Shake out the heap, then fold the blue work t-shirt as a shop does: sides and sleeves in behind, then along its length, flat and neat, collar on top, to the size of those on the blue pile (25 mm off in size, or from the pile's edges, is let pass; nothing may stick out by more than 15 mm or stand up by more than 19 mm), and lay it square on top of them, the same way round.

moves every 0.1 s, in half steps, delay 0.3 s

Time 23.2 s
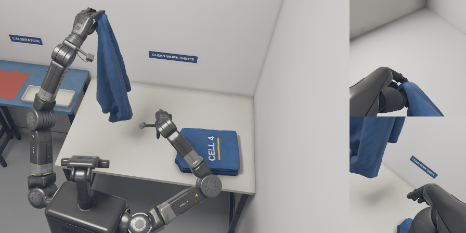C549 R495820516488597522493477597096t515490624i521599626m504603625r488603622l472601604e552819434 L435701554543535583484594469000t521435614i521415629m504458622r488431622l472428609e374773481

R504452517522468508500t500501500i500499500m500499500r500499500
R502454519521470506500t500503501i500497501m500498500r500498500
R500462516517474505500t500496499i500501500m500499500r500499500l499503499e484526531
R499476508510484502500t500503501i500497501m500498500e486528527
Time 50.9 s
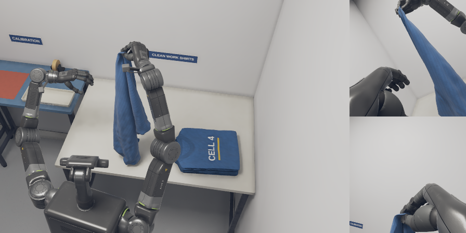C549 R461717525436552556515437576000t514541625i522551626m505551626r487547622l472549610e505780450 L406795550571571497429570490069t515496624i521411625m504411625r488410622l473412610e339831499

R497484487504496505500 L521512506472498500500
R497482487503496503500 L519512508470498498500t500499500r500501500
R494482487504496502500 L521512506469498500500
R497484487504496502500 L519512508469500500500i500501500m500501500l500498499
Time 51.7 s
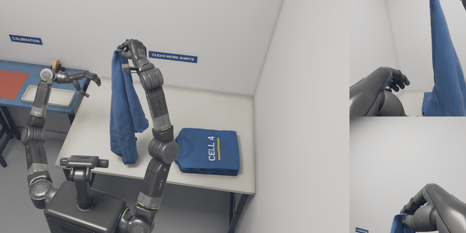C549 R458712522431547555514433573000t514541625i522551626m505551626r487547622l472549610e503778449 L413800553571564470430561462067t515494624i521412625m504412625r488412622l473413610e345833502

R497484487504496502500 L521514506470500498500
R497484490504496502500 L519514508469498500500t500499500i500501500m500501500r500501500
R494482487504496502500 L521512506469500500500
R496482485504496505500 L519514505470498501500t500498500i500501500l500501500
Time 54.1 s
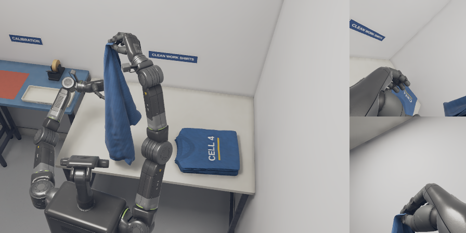C549 R452697514420534550511427567000t514541625i522551626m505552626r487547622l472549610e497772444 L431814560574509433433500426060t515491624i521415625m504416625r488415622l473413609e357841506

L502496496
hold
hold
hold
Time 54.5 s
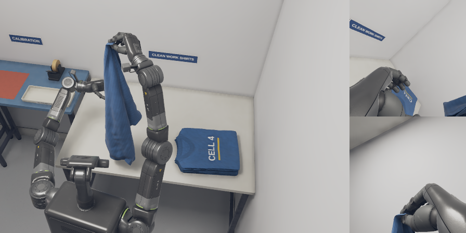C549 R452698514420534550511427567000t514541625i522551626m505552626r487547622l472549610e497772444 L431814560574509433433500426060t515491624i521415625m504416625r488415622l473413609e357841506

hold
hold
hold
hold
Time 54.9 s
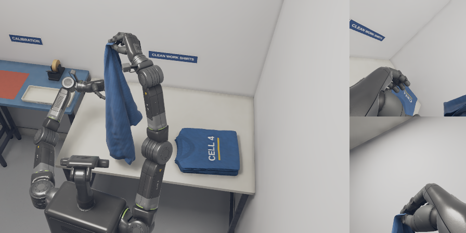C549 R452698514420534550511427567000t514541625i522551626m505552626r487547622l472549610e497772444 L431814560574509433433500426060t515491624i521415625m504416625r488415622l473413609e357841506

hold
hold
hold
hold
hold
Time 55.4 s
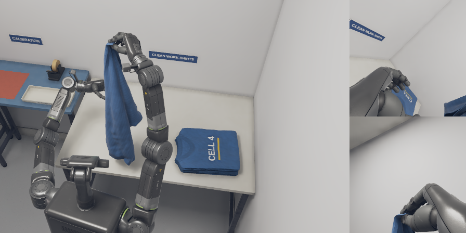C549 R452698514420534550511427567000t514541625i522551626m505552626r487547622l472549610e497772444 L431814560574509433433500426060t515491624i521415625m504416625r488415622l473413609e357841506

L513490481t500498500i500503500m500502500r500502500l500502500e489502496
L524484465499498498500t500494500m500501500r500504500l500504500e477510493
L530480455t500498500m500502500r500502500l500502500
L529480456497496497500t500495500i500503500m500502500r500505500l500504500
L530480458t500486499i500508500m500505500
L532480456497496497500t500496500i500505500r500504500l500504500
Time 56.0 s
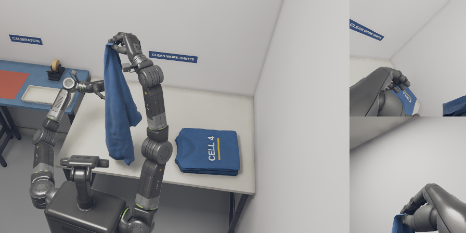C549 R452698514420534550511427567000t514541625i522551626m505552626r487547622l472549610e497772444 L433813559574509433433500426058t515490624i521417625m504417625r488416622l473414609e355842505

L532480456i500501500m500501500r500503500
L530480455497498497500t500496500i500503500m500503500r500504500l500504500
L529480456497498497500t499500500i500502500r500502500l500502500
L528482459t500498500m500501500r500502500l500502500
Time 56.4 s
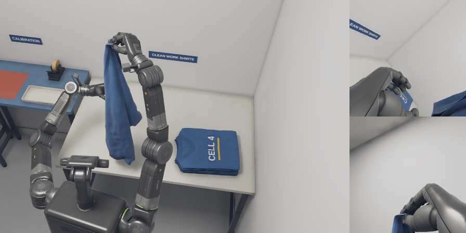C549 R452698514421534550511427567000t514541625i522551626m505552626r487547622l472549610e497772445 L439810550575506435435500424041t516479624i521424625m504421625r488421622l473419609e351845503

L520486471499498498500t500490498i500506499m500504499
Lt500501500i500501500m500502500
Li500499500
hold
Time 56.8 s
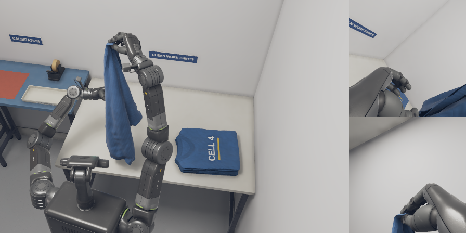C549 R452698514420534550511427567000t514541625i522551626m505552626r487547622l472549610e497772445 L444806542577504436436500423040t515479624i521425625m504423625r488424622l473422609e349846502

hold
hold
hold
L503496497
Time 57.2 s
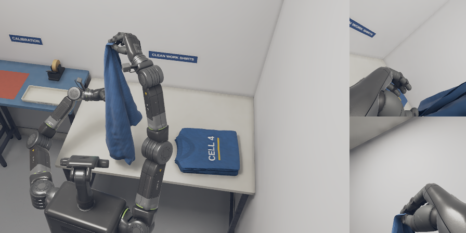C549 R452698514420534550511427567000t514541625i522551626m505552626r487547622l472549610e497772445 L445806541577503436436500423039t515480624i521426625m504425625r488425622l473423609e348846502

hold
hold
L503498497
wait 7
L505498491500502500500t500502500i500499500m500499500r500499500l500499500
L509498482501504502500t500503500i500498500m500498500r500498500l500498500
L512500477501506502500
L512500477500506500500
